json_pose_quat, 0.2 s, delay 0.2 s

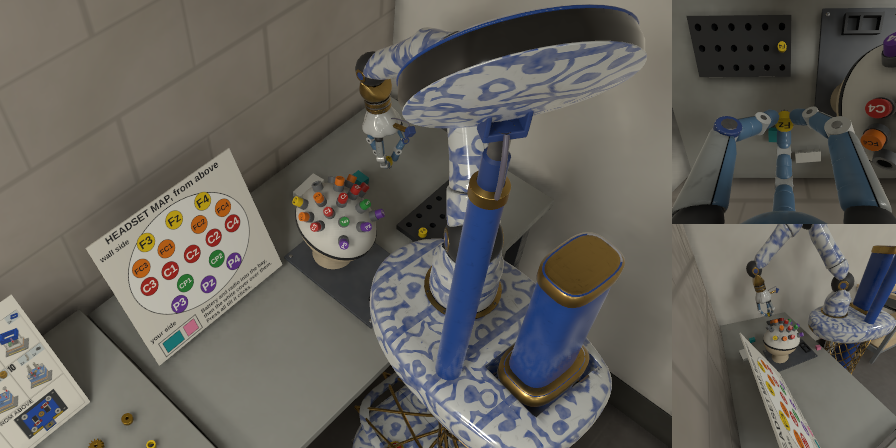R 444 -121 952, -23 -4 -97, 36 92 -12, 15, tips 0 -15 146, 14 8 146, -13 7 146. Base. Camera -493 748 2331, 49 -37 -79, -61 -79 -1
{"arm": {"position": [0.444, -0.121, 0.952], "rotation": [0.109, -0.189, -0.975, 0.042], "gripper": 0.015, "thumb": [0.000, -0.015, 0.146], "index": [0.014, 0.008, 0.146], "middle": [-0.013, 0.007, 0.146]}, "base": [0.000, 0.000, 0.000]}

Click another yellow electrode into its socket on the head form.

{"arm": {"position": [0.471, -0.035, 0.991], "rotation": [0.160, -0.187, -0.967, 0.058], "gripper": 0.001, "thumb": [0.000, -0.003, 0.140], "index": [-0.001, -0.001, 0.137], "middle": [0.001, -0.001, 0.138]}}
